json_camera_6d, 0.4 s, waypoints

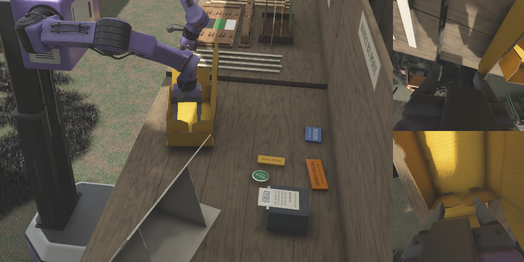R -33 -51 1710, -1 83 56, 100 1 -1, 71. L -76 -288 2026, -38 76 52, -1 56 -83, 79. Base. Camera 1011, 0 -83 -56
{"right": {"position": [-0.033, -0.051, 1.710], "rotation": [0.011, -0.557, 0.831, 1.000, 0.010, -0.006], "gripper": 0.071}, "left": {"position": [-0.076, -0.288, 2.026], "rotation": [0.925, 0.320, 0.207, -0.010, 0.563, -0.827], "gripper": 0.079}, "base": [0.000, 0.000, 0.000]}

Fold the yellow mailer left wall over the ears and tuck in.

{"right": {"position": [-0.035, -0.041, 1.716], "rotation": [0.014, -0.559, 0.829, 1.000, 0.010, -0.010], "gripper": 0.072}, "left": {"position": [-0.073, -0.256, 2.026], "rotation": [0.924, 0.315, 0.215, 0.000, 0.562, -0.827], "gripper": 0.079}, "base": [0.000, 0.000, 0.000]}
